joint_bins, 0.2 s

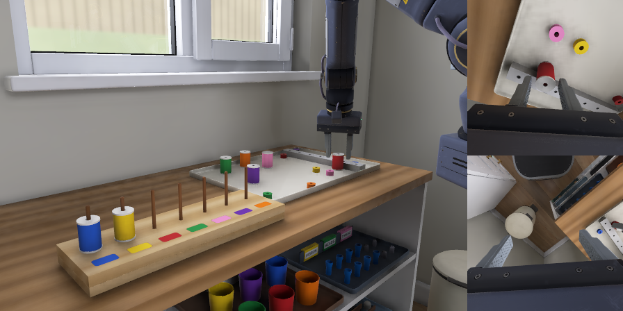R joints -45 27 -9 102 -13 64 43, 377 -10 291, 0 0 -100, 0 100 0, 110. L joints 27 44 10 106 -46 19 -10, 480 291 51, 22 -12 -97, 48 88 0, 44. Torso joints 542. Base. Camera -527 665 289, 97 -8 -23, -8 -100 0

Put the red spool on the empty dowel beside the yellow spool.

128 128 128 128 128 128 128 255 127 131 126 127 127 125 129 64 128 128 128 128
